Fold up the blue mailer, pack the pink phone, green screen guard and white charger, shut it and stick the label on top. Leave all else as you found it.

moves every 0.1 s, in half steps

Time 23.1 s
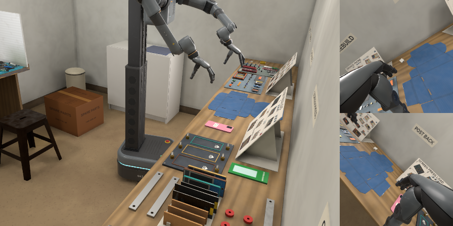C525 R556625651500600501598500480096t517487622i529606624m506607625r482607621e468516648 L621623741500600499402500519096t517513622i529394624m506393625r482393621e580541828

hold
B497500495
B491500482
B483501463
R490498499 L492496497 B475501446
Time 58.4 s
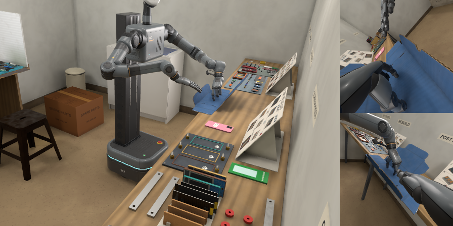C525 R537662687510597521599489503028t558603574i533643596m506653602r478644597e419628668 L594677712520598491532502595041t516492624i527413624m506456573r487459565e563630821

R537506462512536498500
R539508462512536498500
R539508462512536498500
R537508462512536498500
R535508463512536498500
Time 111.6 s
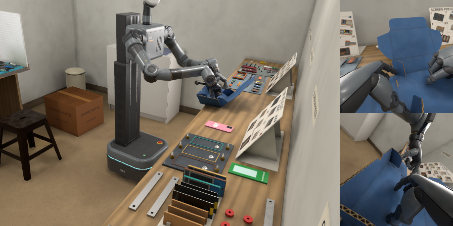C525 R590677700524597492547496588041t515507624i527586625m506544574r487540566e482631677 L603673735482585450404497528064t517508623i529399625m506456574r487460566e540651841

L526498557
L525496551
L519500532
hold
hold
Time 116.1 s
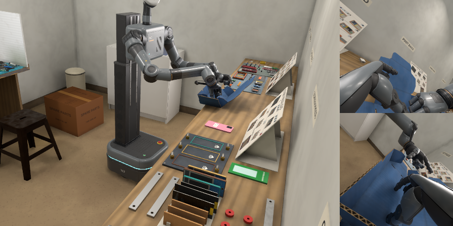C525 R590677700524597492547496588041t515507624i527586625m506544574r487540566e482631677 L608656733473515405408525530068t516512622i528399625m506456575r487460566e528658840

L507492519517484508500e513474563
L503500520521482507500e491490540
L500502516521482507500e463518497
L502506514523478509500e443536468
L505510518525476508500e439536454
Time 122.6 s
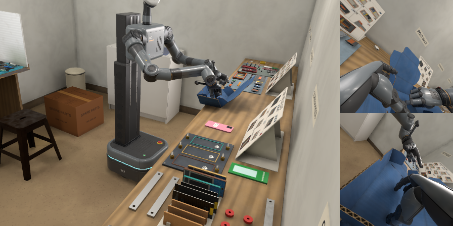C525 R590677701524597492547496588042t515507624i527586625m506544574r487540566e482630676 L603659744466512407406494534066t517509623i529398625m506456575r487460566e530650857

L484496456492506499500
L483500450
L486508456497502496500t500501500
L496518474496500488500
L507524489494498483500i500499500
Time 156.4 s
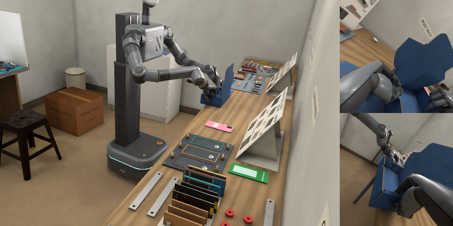C525 R578671688520597510572478566000t512534623i524551622m506547563r486543556e466632668 L604668732465517408406490534000t521462623i524445624m506456573r487459566e537651849

R499562490 L509514493
hold
R501562492
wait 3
R501554492t508528489i499483490
R501546492t508529488i499482489
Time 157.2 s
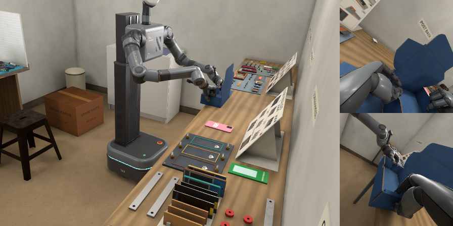C525 R578671687520598510572479566000t512534623i524551622m506547563r486543556e466632668 L604668732465517408406491534000t520463623i524444624m506456573r487459566e537651848

R503538490
R503530490
R503522490
R505516489
hold
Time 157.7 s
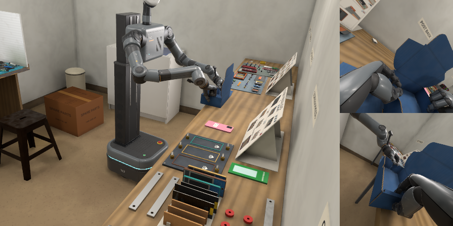C525 R578671687518598511573480566000t512535622i524552622m506547563r486543556e466631668 L604668732465517408406491533000t519463623i524447624m506456573r487459566e537651849

R503516492
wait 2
R503522492t507527489i498481490
R503530493
R501536494t507526490i498482490
R501544494
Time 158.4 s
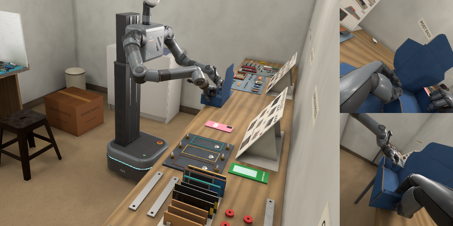C525 R578671687518598511573479565000t512535622i524552622m506547563r486543556e466632668 L604668732465517408406491534000t519463623i524446624m506456573r487459566e537651848

R501550494i499483491
R501554494
R499556494t507525490i499484491
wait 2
R501558494t506520493i499489494
R501560494t506516496i500493497
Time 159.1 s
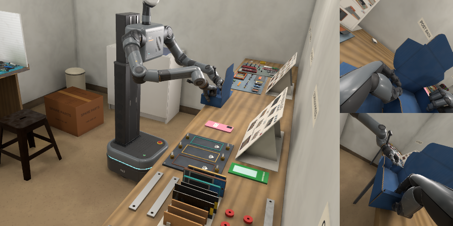C525 R578671687520597511573478565000t512534623i524551622m506547563r486543556e466632668 L604668732465517408406491534000t520461623i524445624m506456573r487459566e537651848

R499562494t506513497i500496498
Rt505511497i500498499
Rt505510498i500499500
Rt505509498i500499500
R499562494t505508498i500500501
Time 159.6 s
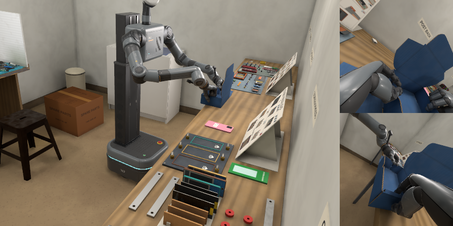C525 R579671687520597510572478566001t513532623i524553623m506547562r486543556e466632669 L604668732465517408406491534000t520461623i524444624m506456573r487459566e537651848

hold
Ri500501500m500498502r500500501
Rt504508499m500498503
hold
Ri500501500m500498504r500499501
Rt504511497i500498499r500499502
R497564492t505520494i499490495m500498505
Rt507529489i499481490m500498504r500500501
Rt507531487i498480489m500498503r500501499
Rm500499502r500501498
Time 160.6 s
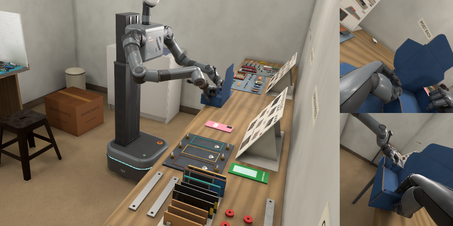C525 R579671687521597510572478566000t513533623i524551622m506546562r487542559e466632669 L604668732465517408406491534000t520461623i524444624m506456573r487459566e537651848

R509510493500500502500 L509508493500500502500
Rm500499501
Rr500500499
R500510500504500501500
hold
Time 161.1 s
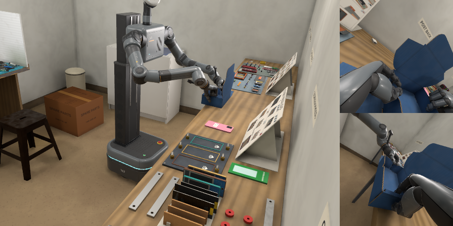C525 R580671686521597509572478566000t513534623i524551622m506547563r486543557e466632668 L605668731466516408406491533000t519462623i524445624m506456573r487459566e537651848

L500510500
hold
R500512500
R494530499505500505500 L498514502502500502500
R486558500509500509500 L495520505
R484566500508500511500 L494522503503502504500
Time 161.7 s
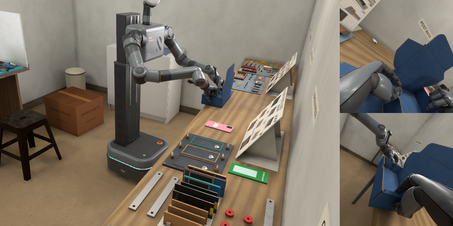C525 R580671686521597511572478565000t512534623i524551622m506547563r486543556e466632669 L605668731466517408406491533000t520461622i524444624m506456573r487459566e537651848

R484568500
hold
R507508493500500502500 L507506493500500502500
hold
R507508495
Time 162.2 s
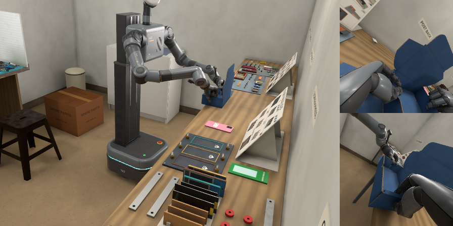C525 R580671686520598510573479565000t512534623i524551622m506547563r486543556e467632669 L605668732465516408406491534000t520461622i524445624m506456573r487459566e537651848

R498508500504500499500 L498508500502500500500
hold
Rt508528488i499483490
R500506500t507524491i499486493 L500506500500500498500
Rt506521492i499489494 L502504500497500492500
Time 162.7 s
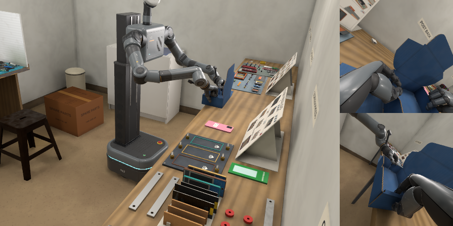C525 R580671686520597511573478565000t512534623i524551622m506547563r486543556e467632669 L605668731465517408406492534000t520462623i524444624m506456573r487459566e537651848

R500504500t506520493i499490495 L502504500497500490500
R500502500t506518494i499491496 L502504502497500492500
Ri499492496
Rt506517495 Lt497503501m500500502r500500501
Ri499493497
Rt505516495 Lt496504501
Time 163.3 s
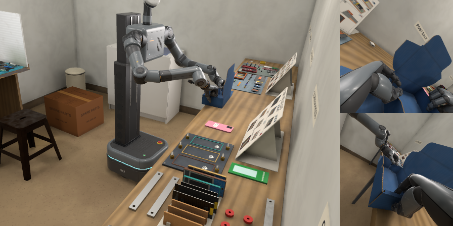C525 R580671686520597511573478565000t513533623i524552622m506546564r486543556e467632669 L606667731466516407406498534000t519463623i524443625m506456575r487459567e536652847

hold
hold
R503504504489496508500t505515496i500495498 Lt496504500
R505504505478492515500t504510497i500497498 Lt495504500
R507506507474490518500t501503499i500499499m500500501 L498506500
R507508509472490518500t499499500i500499500 Lt495504501
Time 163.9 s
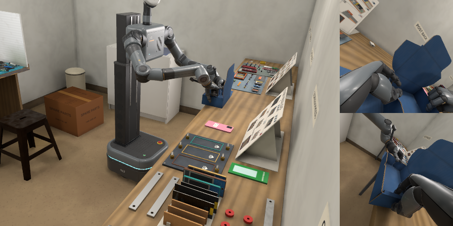C525 R581671686512599498571493570000t513533623i524553622m506546562r486543556e472628668 L606667731466516407406498534000t517464623i524443625m506456575r487459567e536652847

R505510507472492518500t499498500i500501500
R505510505474492516500t500499500i500502500 Lt497504501
R505506503483494510500t500498500i500503500
R502504502m500500502
R500502498t501499499 L498504498
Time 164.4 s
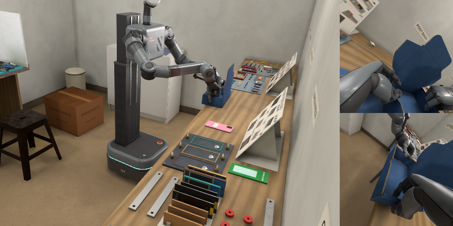C525 R581673687501598480566514574005t512529624i524555623m506546563r486543556e479625669 L606667731466516407406498534000t516466624i524443625m506456575r487459567e536652847

Lt498503500
hold
Rm500500502
Lt499502500
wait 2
L498496500
Rt500501501 L498486500t499503500i500498500
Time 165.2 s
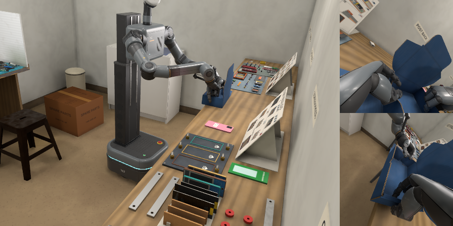C525 R581673687502598480566514574006t513528623i524556623m506547565r486543556e478625669 L606667731466516407406498534001t516467624i524443625m506456575r487459567e536652847

Rm500499501 L497480496503502492500t500501500
L497482490508502483500t501502500i500496500
L496486484513504476500
Rt500502500 L495488482514504470500t501502500i500497500
L493488481516506467500t501502500i500497500
